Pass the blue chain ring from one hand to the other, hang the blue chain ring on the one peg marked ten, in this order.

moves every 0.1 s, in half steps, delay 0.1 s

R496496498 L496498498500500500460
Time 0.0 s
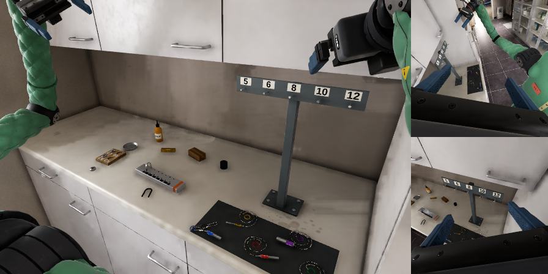C527 R557525353517546587598480492110e551610247 L415510418574539445433542439110e327595492

L502510496499496502460
L510532492499492506460
L524558487500488511460
L535580481498482514460
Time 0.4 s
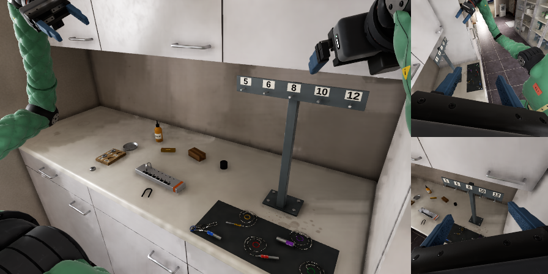C527 R557525353517546587598480492110e551610247 L418517416575542449434538435053e325597492

L541594477496478518472
L541598477496476518500
L541596477498476519500
L541596477498476519500e507510499
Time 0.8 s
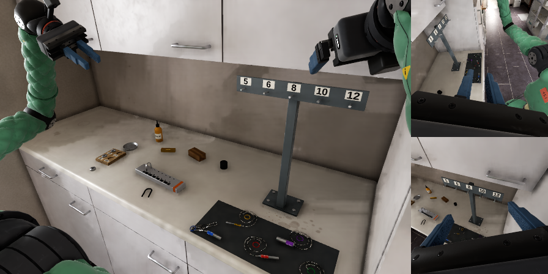C527 R557525353517546587598480492110e551610247 L429539412576552462442528423025e322600491

L540594479498476519500e516508498
L540594479497476521500e522506499
L541594477497474521500e530506501
L539592476496474518500e534504498
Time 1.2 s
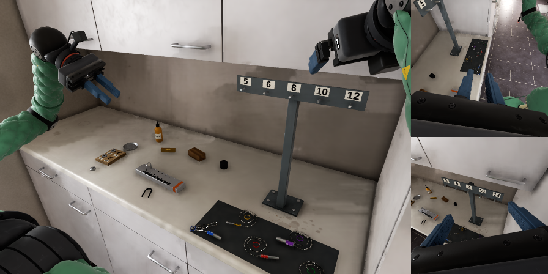C527 R557525353517547587598480492110e551610247 L439561407574563474454518413025e326600491

L541596477498476519500e543510497
L540594479497476521500
L541596477497474521500
L541592477497474521500
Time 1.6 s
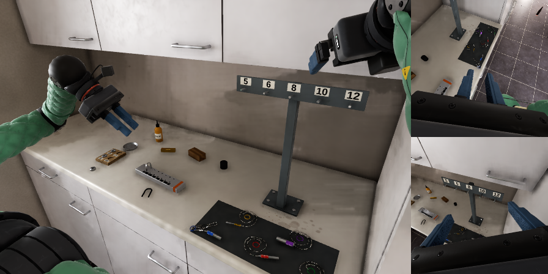C527 R557525353517547587598480492110e551610247 L449583402567573486470509405025e336602490

L541594477497476521500
L539592478498476519500
L539594478498476519500
L540592479496476518500
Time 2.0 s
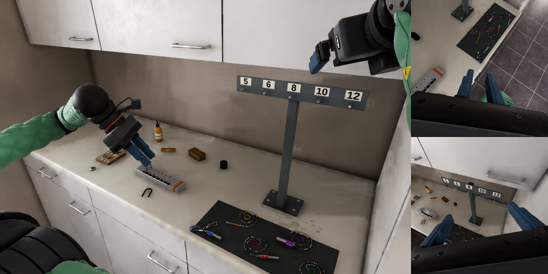C527 R557525353517547587598480492110e551610247 L459605397556582496487504401025e351605488

L540592479496476518500
L539592478498476519500
L540592479498476519500
L540592481498476519500
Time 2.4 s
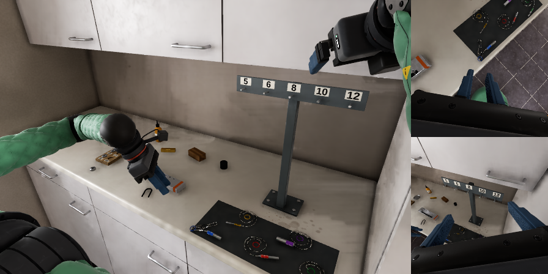C527 R557525353517547587598480492110e551609247 L469626393544590503506500400025e366612482

L536596488498476519500
L532598497496478518500
L526584501497484512500
L518564504499492506500
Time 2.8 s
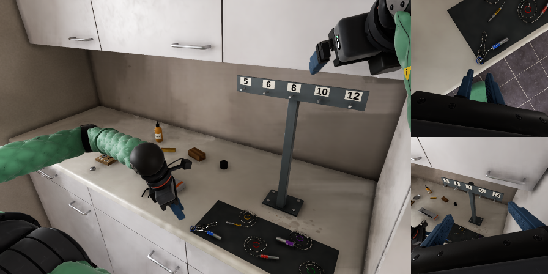C527 R557525353517547587598480492110e551609247 L476647392531595507521500402025e374621477

L510536502
L503512499
hold
hold
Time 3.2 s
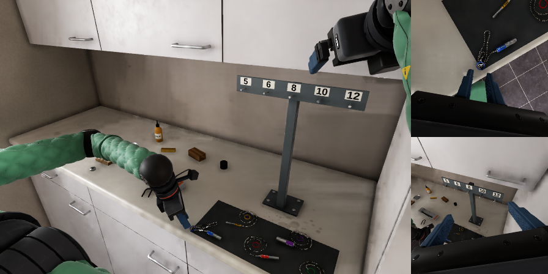C527 R557525353517546587598480492110e551609247 L478652392530595507522500403025e375624476

hold
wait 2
L494494499
hold
hold
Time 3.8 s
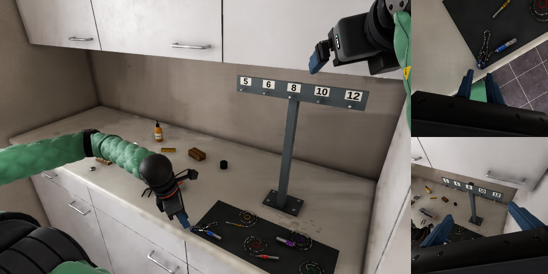C527 R557525353517546587598480492110e551609247 L478652392530595507522500403025e374624476

hold
Le504486502
Le505454509
L498496499e506436511
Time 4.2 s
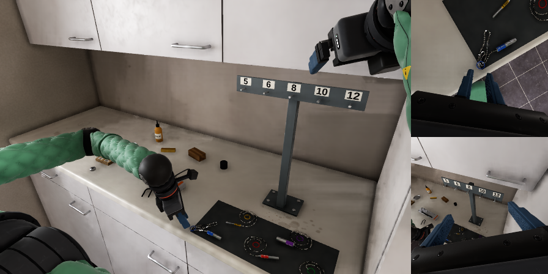C527 R557525353517546587598480492110e551609247 L478652392530595507522500403025e375619477

Le506428511
Le504426511
Le506432505
Le507428503
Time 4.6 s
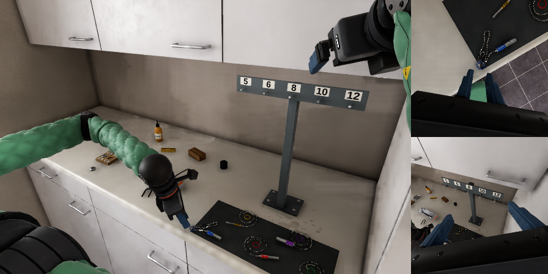C527 R557525353517546587598480492110e551609247 L478652392530595507522500403025e375602480

Le509430500
Re499504502 Le508430497
Le509426495
Le510452493
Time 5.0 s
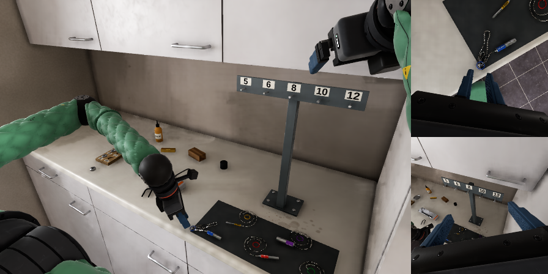C527 R557525353517547587598480492110e552609247 L478652392530595507522500403025e376585480

hold
hold
hold
hold
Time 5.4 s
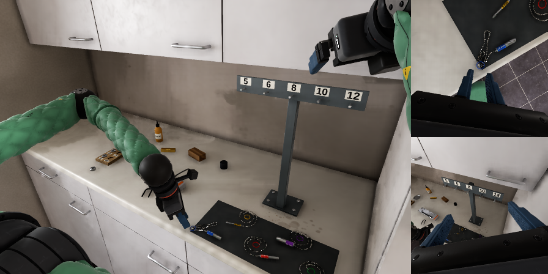C527 R557525353517547587598480492110e552609247 L478652392530595507522500403025e376583480

hold
L508506501500504500500
L519514502500508500500
L523516504500508500500
L523516504500508500500
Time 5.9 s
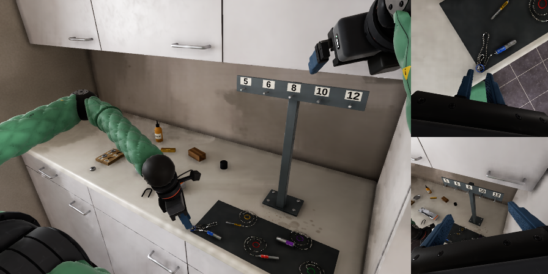C527 R557525353517546587598480492110e551609247 L481654393530595506519500402025e378585479

L514516502498506499500
L503516499499504497500
L498514499501502498500
L498508499
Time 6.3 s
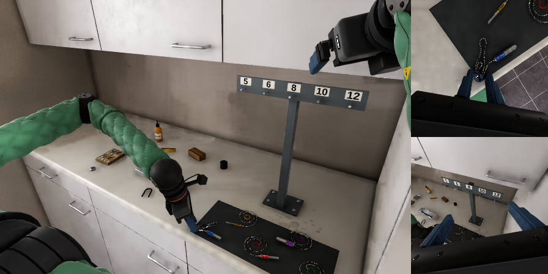C527 R557525353517547587598480492110e552609248 L484659393531595504515500401025e378588479

L498502499
hold
hold
hold
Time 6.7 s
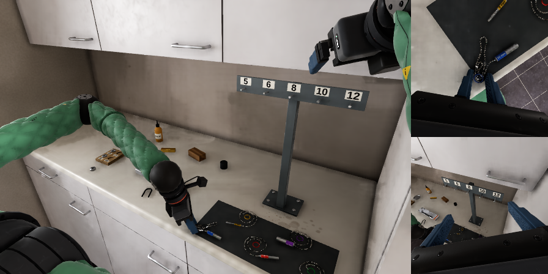C527 R557525353517546587598480492110e552609247 L484659393531595504515500401025e378588479

L498500499500500500497
hold
hold
L498500499500500500497
hold
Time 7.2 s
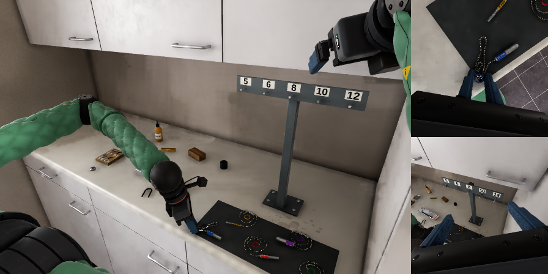C527 R557525353517546587598480492110e552609247 L484659393531595504514500401020e378589479

L497500501500500500497
hold
hold
L498500499503500499496
L498500499503500499508
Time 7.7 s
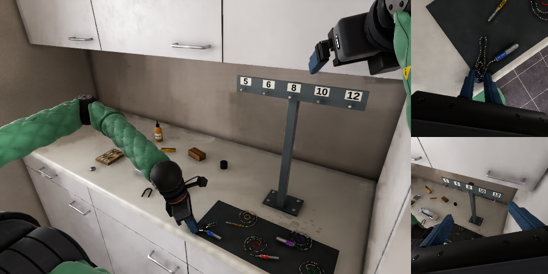C527 R557525353517546587598480492110e552609247 L484659393531595504514500401019e378589479

L498500499500500500500
hold
hold
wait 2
R487502501505496502460 L500484500495498496500
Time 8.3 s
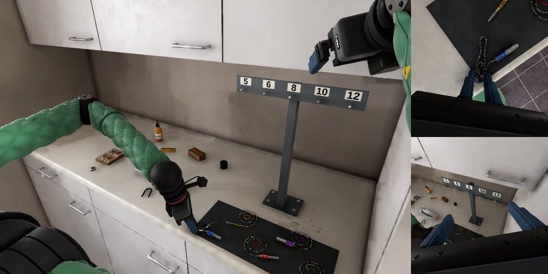C527 R557525353517546587598480492110e552609247 L484659393530595504514500401019e378589479

R479510504511492505460 L501464498487494490500
R469516506516488507460 L502442496478492486500e464514517
R462520507519484511460 L502426495473490481500e456514520
R459522508523482513460 L505422494471490481500
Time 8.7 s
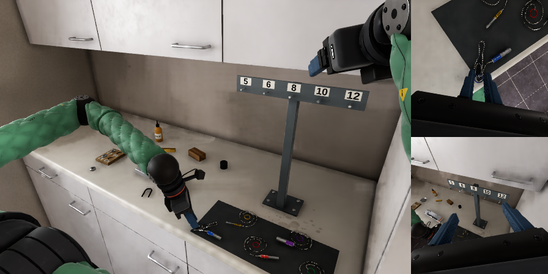C527 R552528355508539592599486497070e550620249 L485650393538592495519487403019e370590482

R459522508523482513465 L510424492470490480500
R459524508525480513500 L518422489470490480500
R461524509526480512500e474584514 L522422486470490480500
R459524508526480512500 L525420483470490480500
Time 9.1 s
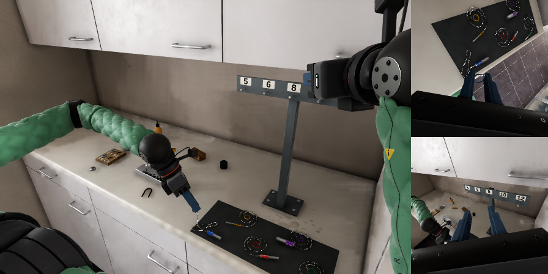C527 R544534357492522597599495509033e546638251 L488634391552582479522463410019e363597485

R457524507525480513500 L526418481469492482500
R457524507525480513500 L529420480466494483500e501536498
R459524508525480513500 L528422482466496483500
R460526510527478514500 L528420482466496483500
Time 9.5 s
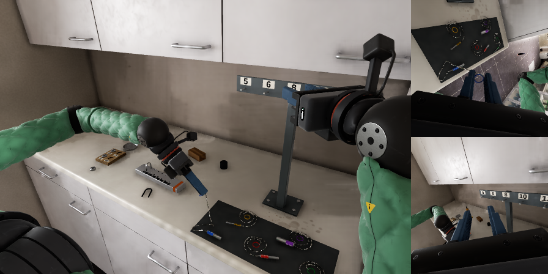C527 R535540359477502597597501523033e539656258 L495617387564568464521439423019e363603484

R458524510527478514500 L529418480465496484500
R459524508525480513500 L529418480465496484500
R460524506526480512500 L528420482466496483500e522542486
R457524507527480512500 L526418481465498484500
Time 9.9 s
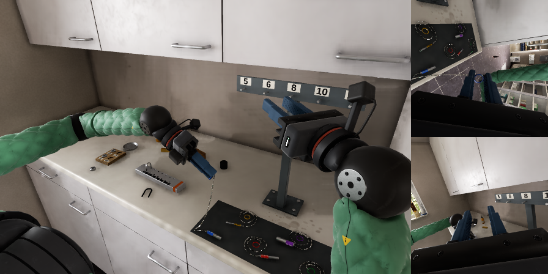C527 R527546361463480591592506539033e530675269 L501599384572549451515420442019e366611482

R456524509527480514500 L524418480465500486500
R458524510525480513500 L520418485464500488500
R460522510525480513500 L513418491464502488500
R464516517525480513500 L506418492464504488500
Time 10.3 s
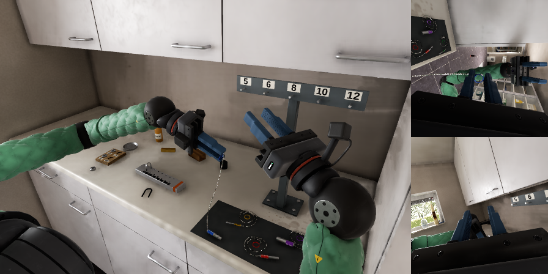C527 R519552363453459578584506553033e517693285 L507582381576527441507406465019e372619478

R471510526526480512500 L502418495463504490500
R478504534524482511500 L500422496465504491500e526540477
R481500537521482512500 L498426495466506489500e527540475
R485498533518486508500 L497436497471504491500e524538476
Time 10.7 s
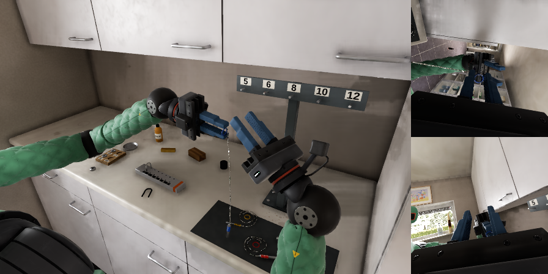C527 R513555370448441562575502566033e505703306 L508565380575505434499400492019e377627474

R490496522513490506500 L497452497479502493500e520530480
R494496508505494502500 L497476497e512520488
R496496500502498501500 L497490497496500498500e505514494
hold
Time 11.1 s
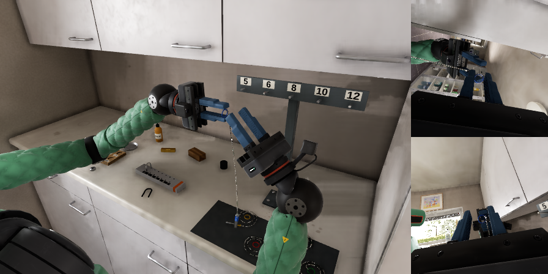C527 R512555374447434553571500571033e502705314 L508557380574493433495400504019e379630472

hold
R496498500
L496498498
R495496498
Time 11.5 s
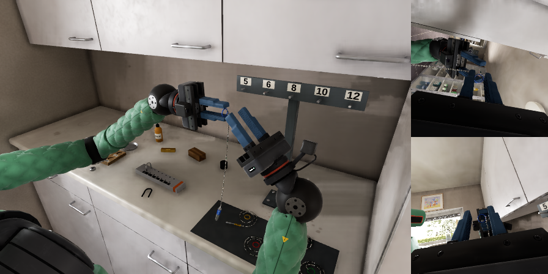C527 R512555374447434553571500571033e501705314 L508557380574493433495400505019e379630472

R493494497 L495498496
hold
hold
hold
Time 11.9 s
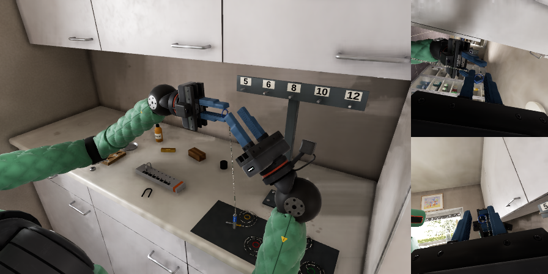C527 R511555374447434553571500571033e502705314 L508557380574493433495400505019e379630472

hold
hold
hold
hold
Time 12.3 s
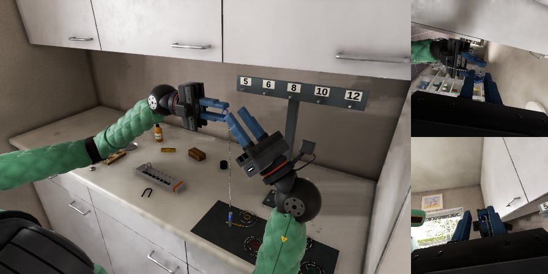C527 R511555374447434553571500571033e502705314 L508557380574493433495400505019e379630472

hold
hold
hold
hold
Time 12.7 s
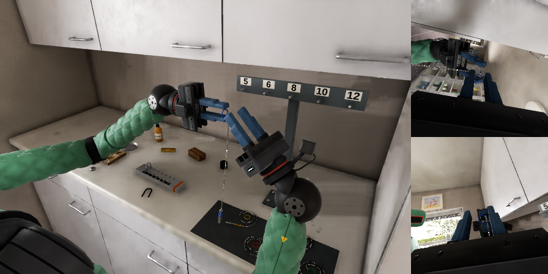C527 R511555374447434553571500571033e502705314 L508557380574493433495400505019e379630472

hold
hold
hold
hold
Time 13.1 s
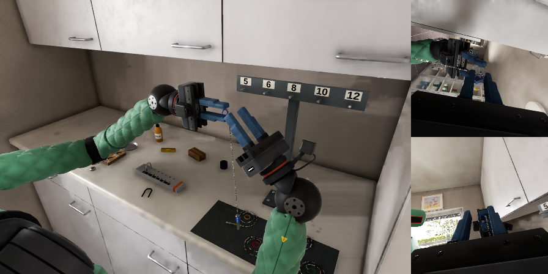C527 R511555374447434553571500571033e502705314 L508557380574493433495400505019e379630472

hold
hold
hold
hold
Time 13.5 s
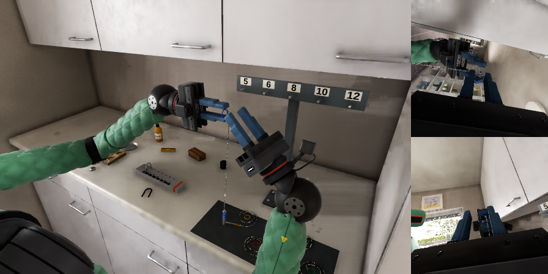C527 R511555374447434553571500571033e502705314 L508557380574493433495400505019e379630472

hold
hold
hold
hold
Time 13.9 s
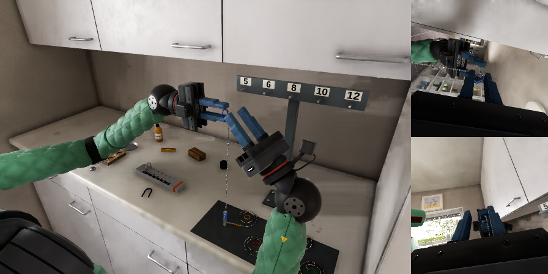C527 R511555374447434553571500571033e502705314 L508557380574493433495400505019e379630472

hold
hold
hold
hold
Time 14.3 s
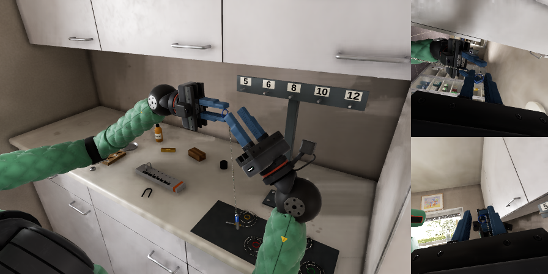C527 R511555374447434553571500571033e502705314 L508557380574493433495400505019e379630472

hold
hold
hold
hold
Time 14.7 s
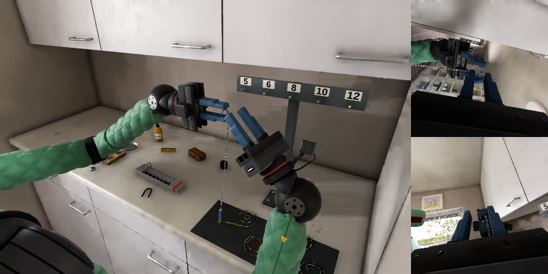C527 R511555374447434553571500571033e502705314 L508557380574493433495400505019e379630472

hold
hold
hold
hold
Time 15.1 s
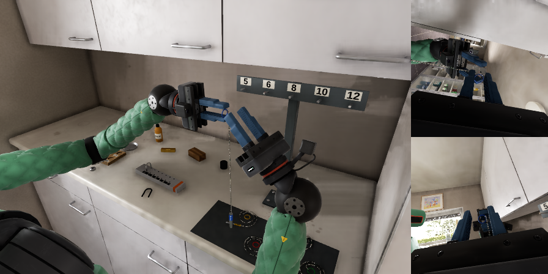C527 R511555374447434553571500571033e502705314 L508557380574493433495400505019e379630472

hold
hold
hold
hold
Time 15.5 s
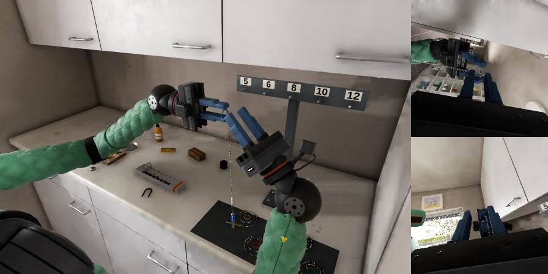C527 R511555374447434553571500571033e502705314 L508557380574493433495400505019e379630472

hold
hold
hold
hold
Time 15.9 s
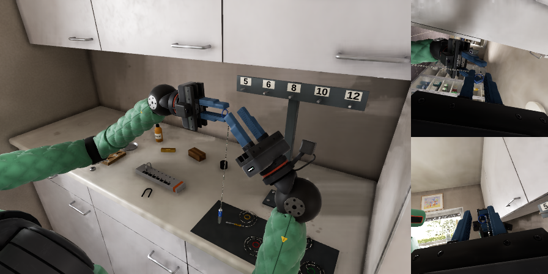C527 R511555374447434553571500571033e502705314 L508557380574493433495400505019e379630472

hold
hold
hold
hold
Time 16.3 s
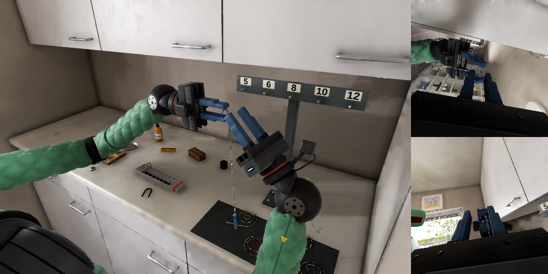C527 R511555374447434553571500571033e502705314 L508557380574493433495400505019e379630472

hold
hold
hold
hold
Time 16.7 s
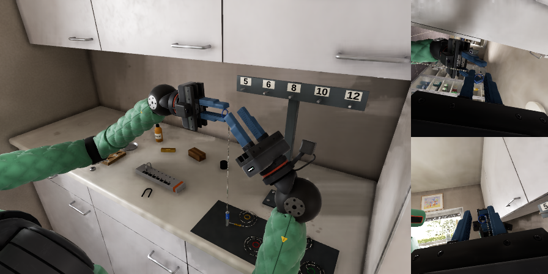C527 R511555374447434553571500571033e502705314 L508557380574493433495400505019e379630472

hold
hold
hold
hold
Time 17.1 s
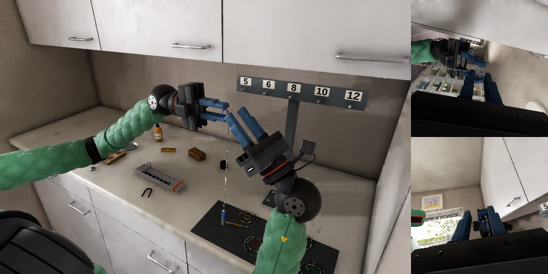C527 R511555374447434553571500571033e502705314 L508557380574493433495400505019e379630472

hold
hold
hold
hold
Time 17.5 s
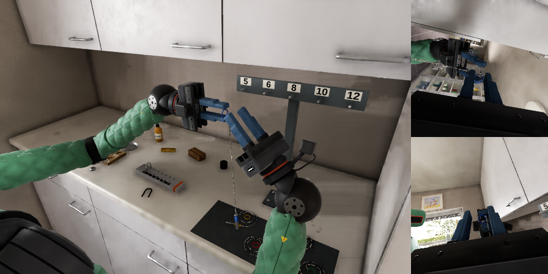C527 R511555374447434553571500571033e502705314 L508557380574493433495400505019e379630472

hold
hold
hold
hold
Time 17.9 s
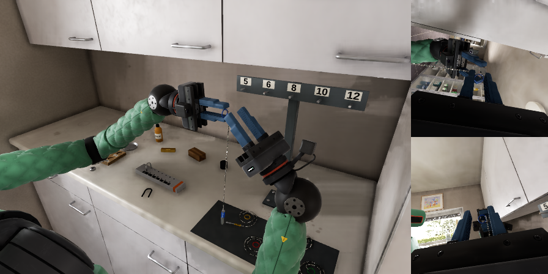C527 R511555374447434553571500571033e502705314 L508557380574493433495400505019e379630472

hold
hold
hold
hold
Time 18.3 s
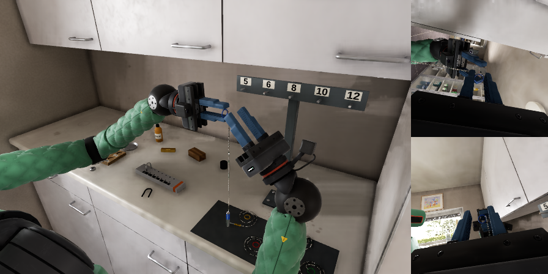C527 R511555374447434553571500571033e502705314 L508557380574493433495400505019e379630472

hold
hold
hold
hold
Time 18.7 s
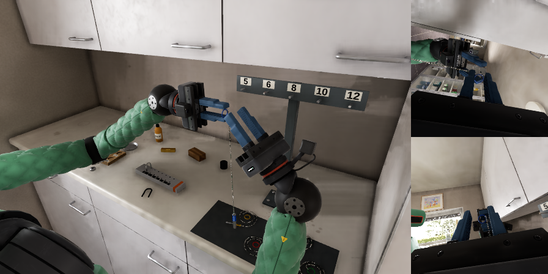C527 R511555374447434553571500571033e502705314 L508557380574493433495400505019e379630472

hold
hold
hold
hold
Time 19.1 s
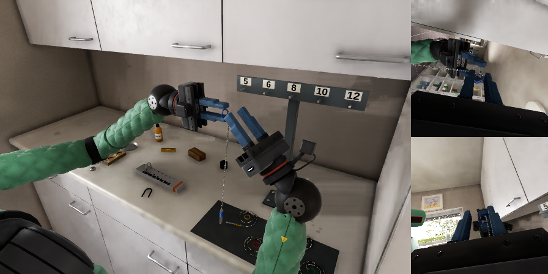C527 R511555374447434553571500571033e502705314 L508557380574493433495400505019e379630472

hold
hold
hold
hold
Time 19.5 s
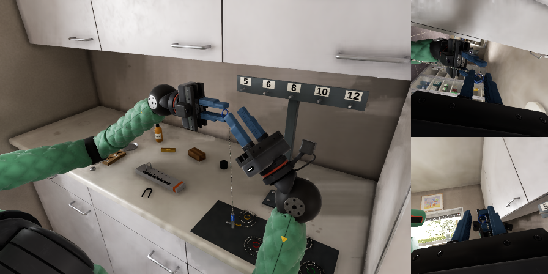C527 R511555374447434553571500571033e502705314 L508557380574493433495400505019e379630472

R488500508
R479502517
R479500517
R483498514
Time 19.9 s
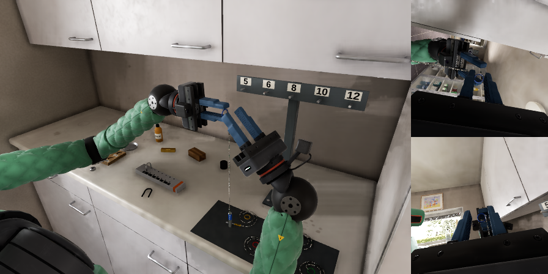C527 R509555377447434553571500571033e500706315 L508557380574493433495400505019e379630472

R487498509
R489498504
R493498501
hold
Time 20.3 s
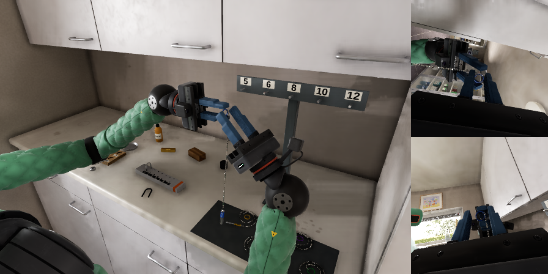C527 R507555379447434553571500571033e500706316 L508557380574493433495400505019e379630472

R496496500500500500497
R496496500500500500496
R496496498500500500497
hold
